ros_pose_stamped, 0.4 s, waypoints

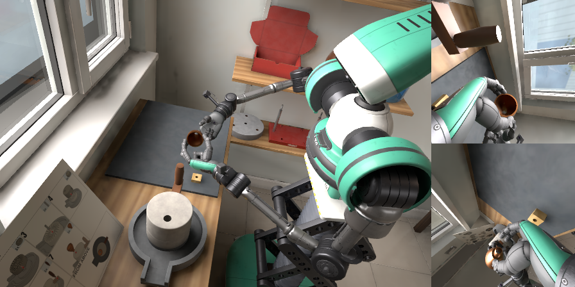R 464 -183 168, 35 87 35, 33 23 -92, 50, tips 15 14 124, 24 79 125, 6 79 125, -10 40 66, -21 39 59. L 466 -102 190, 28 -91 31, -87 -10 49, 52, tips 15 -14 124, 24 -80 126, 6 -81 125, -10 -43 56, -22 -42 50. Base. Camera 454 682 849, -6 -76 -64, -99 -5 14
right_pose: {position: {x: 0.4642, y: -0.1826, z: 0.1685}, orientation: {x: -0.570, y: 0.047, z: -0.245, w: 0.783}}
right_gripper: {position: 0.0496}
right_thumb: {thumb_x: 0.0154, thumb_y: 0.0144, thumb_z: 0.1244}
right_index: {index_x: 0.0243, index_y: 0.0789, index_z: 0.1255}
right_middle: {middle_x: 0.0058, middle_y: 0.0791, middle_z: 0.1251}
right_ring: {ring_x: -0.0096, ring_y: 0.0401, ring_z: 0.0657}
right_little: {little_x: -0.0214, little_y: 0.0394, little_z: 0.0594}
left_pose: {position: {x: 0.4661, y: -0.1024, z: 0.1900}, orientation: {x: 0.549, y: -0.212, z: 0.500, w: 0.635}}
left_gripper: {position: 0.0518}
left_thumb: {thumb_x: 0.0152, thumb_y: -0.0138, thumb_z: 0.1242}
left_index: {index_x: 0.0237, index_y: -0.0804, index_z: 0.1256}
left_middle: {middle_x: 0.0064, middle_y: -0.0808, middle_z: 0.1253}
left_ring: {ring_x: -0.0105, ring_y: -0.0434, ring_z: 0.0555}
left_little: {little_x: -0.0221, little_y: -0.0419, little_z: 0.0504}
base: {forward: 0.0000, left: 0.0000, turn_left: 0.000}

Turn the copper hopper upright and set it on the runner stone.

right_pose: {position: {x: 0.4663, y: -0.2122, z: 0.1642}, orientation: {x: -0.664, y: -0.024, z: -0.282, w: 0.692}}
right_gripper: {position: 0.0500}
right_thumb: {thumb_x: 0.0155, thumb_y: 0.0145, thumb_z: 0.1244}
right_index: {index_x: 0.0242, index_y: 0.0790, index_z: 0.1255}
right_middle: {middle_x: 0.0057, middle_y: 0.0792, middle_z: 0.1250}
right_little: {little_x: -0.0211, little_y: 0.0392, little_z: 0.0594}
left_pose: {position: {x: 0.4699, y: -0.0643, z: 0.2632}, orientation: {x: 0.589, y: -0.250, z: 0.484, w: 0.597}}
left_gripper: {position: 0.0374}
left_thumb: {thumb_x: 0.0163, thumb_y: -0.0285, thumb_z: 0.1222}
left_index: {index_x: 0.0227, index_y: -0.0723, index_z: 0.1245}
left_middle: {middle_x: 0.0063, middle_y: -0.0725, middle_z: 0.1233}
left_ring: {ring_x: -0.0107, ring_y: -0.0437, ring_z: 0.0554}
left_little: {little_x: -0.0214, little_y: -0.0411, little_z: 0.0512}
base: {forward: -0.0001, left: 0.0000, turn_left: 0.000}
